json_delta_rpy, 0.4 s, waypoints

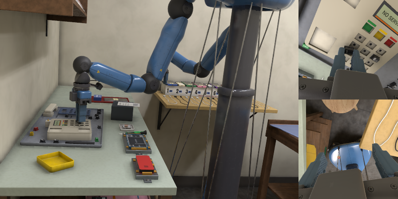R 567 -65 136, 0 0 -100, 0 -100 0, 94. L 138 646 73, 0 -1 -100, 100 1 0, 16. Base. Camera -1040 1137 441, 80 -57 -21, -56 -82 8

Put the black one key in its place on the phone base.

{"right": {"position": {"x": 0.0, "y": -0.5, "z": -0.1}}, "left": {"position": {"x": 18.0, "y": 24.4, "z": -0.7}, "rotation": {"roll": 0.2, "pitch": -0.1, "yaw": -22.0}, "grip": 0.13}}
